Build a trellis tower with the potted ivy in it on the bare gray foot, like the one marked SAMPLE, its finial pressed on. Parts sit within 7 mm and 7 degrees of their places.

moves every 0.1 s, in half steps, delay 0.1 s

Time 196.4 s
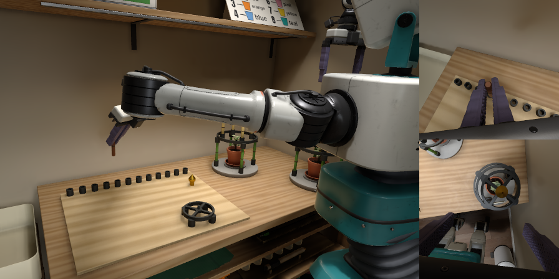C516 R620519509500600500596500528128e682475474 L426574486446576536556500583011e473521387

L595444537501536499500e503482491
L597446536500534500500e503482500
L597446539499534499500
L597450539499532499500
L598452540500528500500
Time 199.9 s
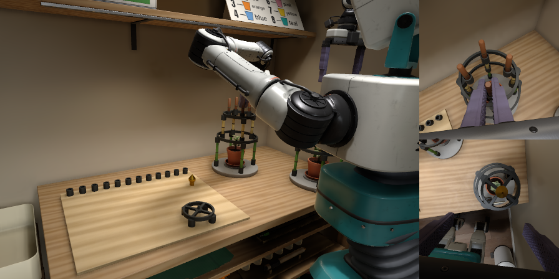C516 R620519509500600500596500528128e682475474 L540549542490577563599499517011e502498439

hold
hold
hold
L499500499500500500515
hold
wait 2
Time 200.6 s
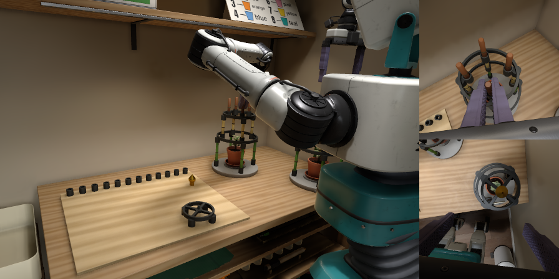C516 R620519509500600500596500528128e682475474 L539550541489577563599499517011e502498439

hold
hold
hold
hold
L501486493e503486494
L503470486
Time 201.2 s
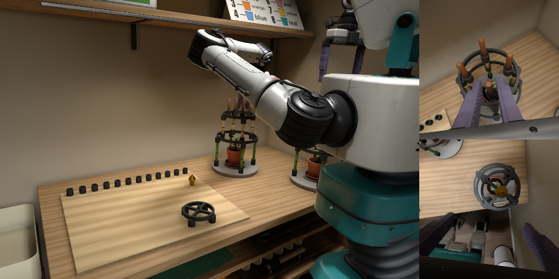C516 R620519509500600500596500528128e682475474 L540548541489577563599500517026e502497438

L505452474501502499500
L508446469503508497500
L511452466507518493500
L517466466510528487500
L522472471513532484500
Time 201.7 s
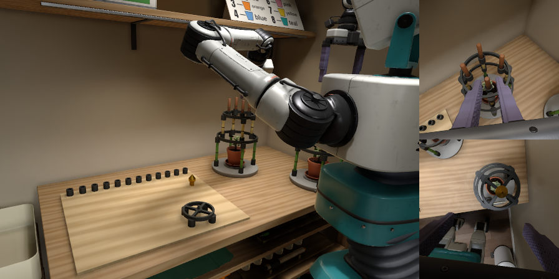C516 R620519509500600500596500528128e682475474 L542537533502574567600494504026e495495429

L527472479513532481500
L530472487513532481500
L532476493513532481500
L535480495514532483500
L535484498515530481500
